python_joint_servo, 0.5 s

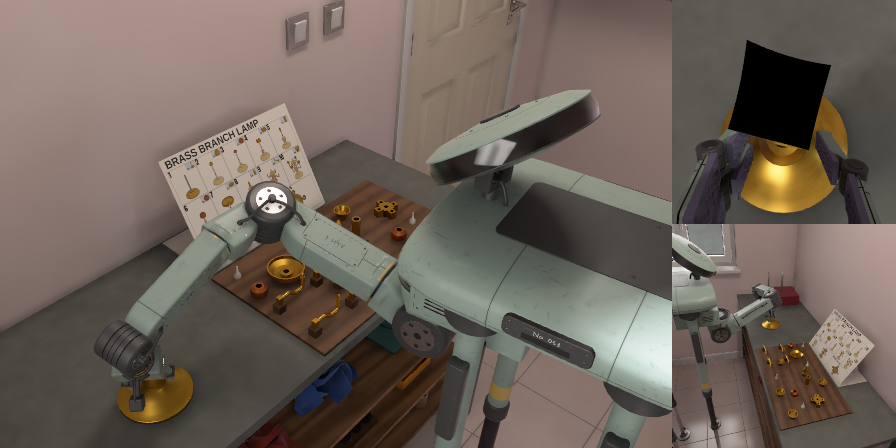R joints -3 112 -102 95 -87 101 -37, 654 317 880, 33 -38 -87, -76 -65 0, 58. Torso joints 615. Base. Camera -133 840 1903, 45 -67 -59, -82 -57 2
arm.servo_j([-0.060, 1.956, -1.787, 1.652, -1.510, 1.757, -0.650])
arm.gripper.move(0.058)
torso.move(0.615)
base.move(0.000, 0.000, 0.000)

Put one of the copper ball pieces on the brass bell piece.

arm.servo_j([-0.116, 1.989, -1.748, 1.637, -1.453, 1.809, -0.610])
